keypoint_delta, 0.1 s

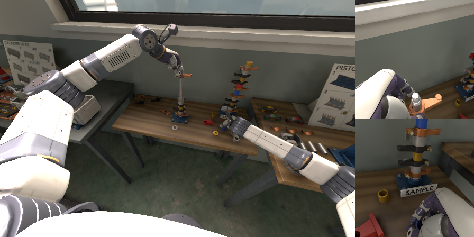R 275 555 480, -33 87 38, 75 0 66, 0, tips 16 38 122, 17 51 122, 7 44 72, -10 40 64, -21 39 58. L 17 267 566, 48 87 -13, -25 0 -97, 13, tips 15 -27 124, 15 -65 125, 7 -45 62, -11 -43 56, -22 -42 51. Base. Head 12 46. Camera 583, 0 72 69, 100 0 0

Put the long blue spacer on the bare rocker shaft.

R500499500t500507497i501494498m500500497r500500497l501500497 L500547500503500512497500487t502482494i503519494m500500500r500501500l501501500 B500500500 E500500
